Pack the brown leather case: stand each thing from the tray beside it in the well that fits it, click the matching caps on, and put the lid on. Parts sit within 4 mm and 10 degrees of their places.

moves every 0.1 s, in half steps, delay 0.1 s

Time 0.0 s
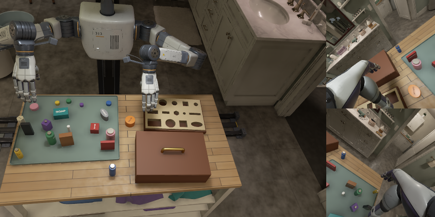C551 R402705422500600500513500401096t515488623i521606624m504606625r487607622l472604602e344704487 L513731443500600500487500599096t515512623i521394624m504394625r487393622l472396602e576714508

hold
B500504502
B500514508
B500528515
B500541522
B501552528
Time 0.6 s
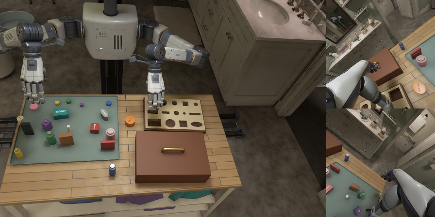C551 R413705421501600500516500401096t515488623i521606624m504606625r487607622l472604602e352704486 L523730446501600500484500599096t515512623i521394624m504394625r487393622l472396602e582714511

B503558532
B504561533
B505561533
B506558532
B507550528
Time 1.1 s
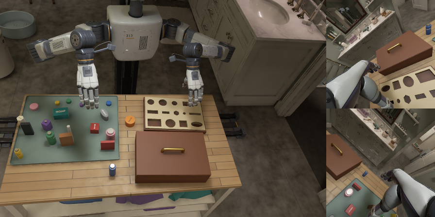C551 R464705421500600500527500404096t515488623i521606624m504606625r487607622l472604602e393704478 L570731458500600500473500596096t515512623i521394624m504394625r487393622l472396602e619714530

B507540522
B505527515
B502513508
hold
hold
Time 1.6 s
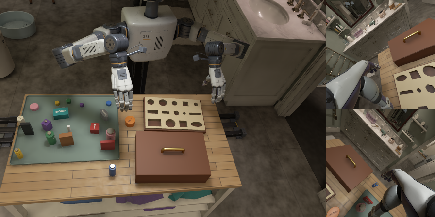C551 R491705422499600500533500406096t515488623i521606624m504606625r487607622l472604602e420704473 L594731465499600500467500594096t515512623i521394624m504394625r487393622l472396602e642714542

hold
hold
hold
hold
hold
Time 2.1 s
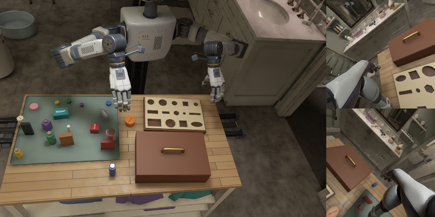C551 R490705422500600500533500406096t515488623i521606624m504606625r487607622l472604602e419704473 L593731465500600500467500594096t515512623i521394624m504394625r487393622l472396602e641714542

hold
hold
hold
hold
hold
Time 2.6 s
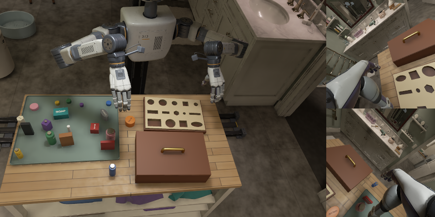C551 R490705422500600500533500406096t515488623i521606624m504606625r487607622l472604602e419704473 L593731465500600500467500594096t515512623i521394624m504394625r487393622l472396602e641714542

Ri501500500r500487501l500497502
Ri502500500m501500500r500460494l502476507
Rm502500500r502439468l506444494
Ri502500500m502500500r503448451l507438465
Rr502474452l505460454
Rr501494473l502489463
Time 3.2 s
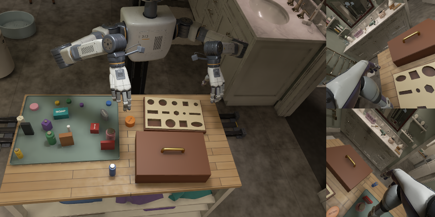C551 R490705422500600500533500406096t515488623i523605624m506606625r489546594l477550597e419704473 L593731465500600500467500594096t515512623i521394624m504394625r487393622l472396602e641714542

Rr500500490l500500487
Rt500502501i500497501m500498500r500500497l500501494
R498508504500504500500t500512501i500485501m500488500 L507498508
R494518508500508500500 L514494521
R487536518500518500500t500514501i500489500m500488500 L532488543
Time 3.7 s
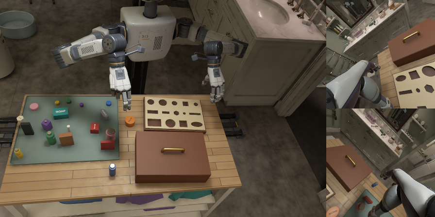C551 R489705422500600500532500405096t515491624i524601626m506603625r490540566l478538560e419704473 L593731466500600500467500594096t515512623i521394624m504394625r487393622l472396602e641714542

R479552528500528500500t500512500i500490500m500488500 L547480566
R474568534500536500500t500513500i500489500m500488500 L560476581
R472572538500540500500t500512500i500489500m500488500 L565474589
R470576537500542500500t500502500i500501500m500499500 L568474592
R470576537502540501500t501514498i499494499m500493498r500501498l501501499 L568474592
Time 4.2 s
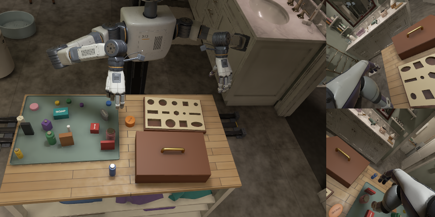C551 R484719429500600500508500400055t515512624i524580626m506583625r490540566l478539559e412709477 L605726482500600500467500594096t515512623i521394624m504394625r487393622l472396602e649715560

R470578537502540501500t500502500i500497500m500495500r500501500l501500500 L568474592
R470576537502540501500t500503500m500495500 L569474590
R470576537500542500500t500505500i500496500m500498500r500500501 L568474588
R470576537500542500500t500499500i500499500m500499500e486518511 L563476585
R470576537502540501500e485506513 L554480572
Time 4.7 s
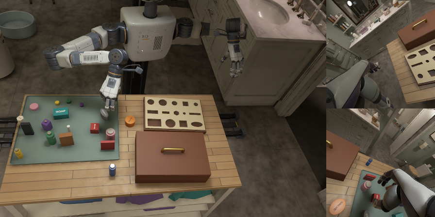C551 R477738438500600499472500404044t515518624i524576626m506577625r490541566l479539559e406716481 L623719505500600500467500594096t515512623i521394624m504394625r487393622l472396602e652715588

R470578537502540501500i500502500e487500512 L544482560
R470576537502540501500e491498509 L531488540
R471576535502540501500e495496506 L521492526
R472572533500540500500e496500503 L510496512e495498515
R472570533500538500500e499502502 L504500504
